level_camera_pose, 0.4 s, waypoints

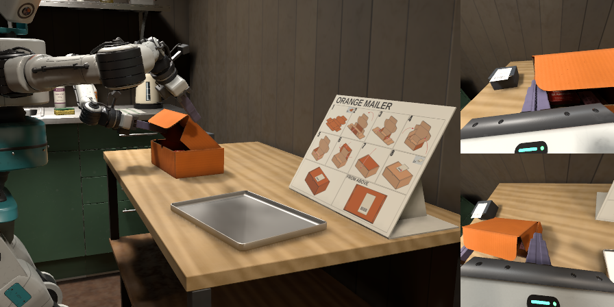R -105 153 1374, 41 73 55, 53 31 -79, 0. L -238 227 1625, 85 27 46, 48 -5 -87, 2. Base. Camera 1169, 0 19 98, 100 0 0
R474538594541573555553531421000 L440557656585527546548495413002 B500500500

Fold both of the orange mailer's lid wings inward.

R482536602513581557551543426000 L440557656585527546549495413000
